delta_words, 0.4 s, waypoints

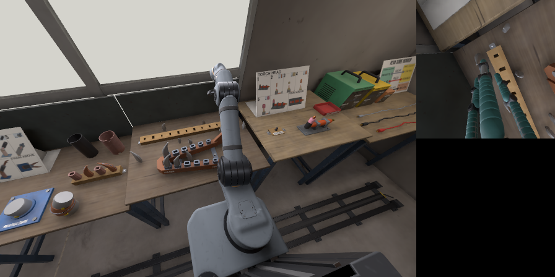R 135 600 782, 27 94 23, 52 6 -85, 48. Base. Camera 729, 0 76 65, 100 0 0

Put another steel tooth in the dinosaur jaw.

R left 140 up 1 near 89 tipnear 7 ccw 16 open 12 B500500500
